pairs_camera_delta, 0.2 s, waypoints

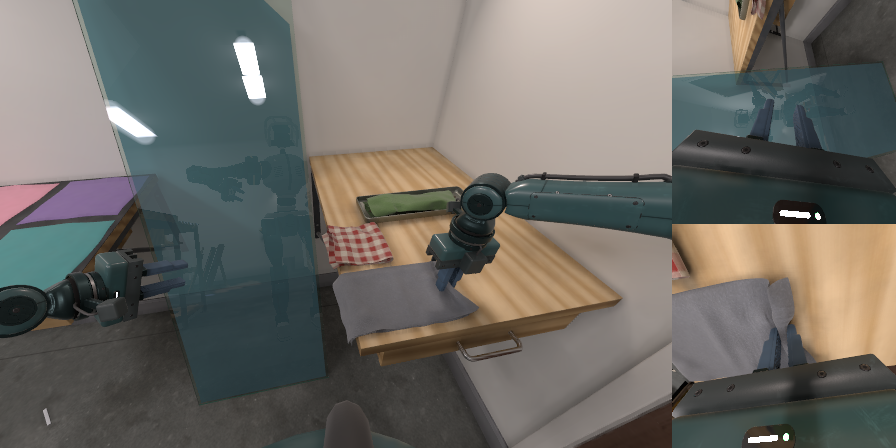R 226 122 539, -5 79 61, 98 -8 19, 11. L -308 97 512, 51 -6 86, -27 94 23, 28. Base. Head 2 38. Camera 1261, 0 -79 -61

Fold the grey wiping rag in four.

R: position x=-2 y=+1 z=-1 rotation rx=-0.2 ry=-0.1 rz=+0.0 grip=-3 | L: position x=+0 y=+0 z=+0 | base forward=+0 left=+0 turn_left=+0.0 | head pan=+0.1 tilt=+0.0
